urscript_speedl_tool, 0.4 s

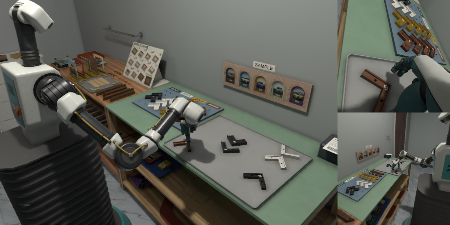R 44 699 1029, 0 100 3, -13 -3 99, 83, tips 15 -2 124, 24 96 126, 6 96 125, -10 40 66, -21 39 59. Base. Camera 754, -3 47 88, 100 6 0

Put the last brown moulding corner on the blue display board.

speedl(in_tool([0.001, -0.003, 0.010, -0.01, 0.00, -0.02]), a=5)
rq_move(34)
set_thumb([0.000, 0.000, 0.000])
set_index([0.000, 0.000, 0.000])
set_middle([0.000, 0.000, 0.000])
set_ring([0.000, 0.000, 0.000])
set_little([0.000, 0.000, 0.000])
set_base([0.000, 0.000, 0.000])
